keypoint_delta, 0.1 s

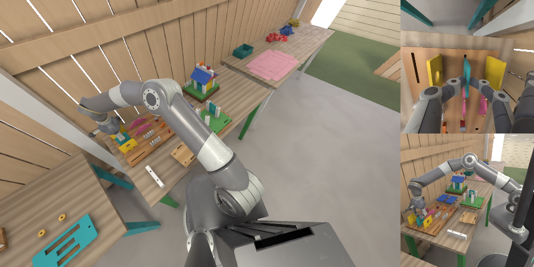R -498 707 435, -9 99 9, -71 -12 69, 5, tips 0 -14 176, 30 124 157, 0 14 178, -30 125 157. Base. Camera 813, 0 84 54, 100 0 0

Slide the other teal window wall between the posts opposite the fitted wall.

R500500500496499503503500497t500504499i500499500m500494499r500500500 B500500500
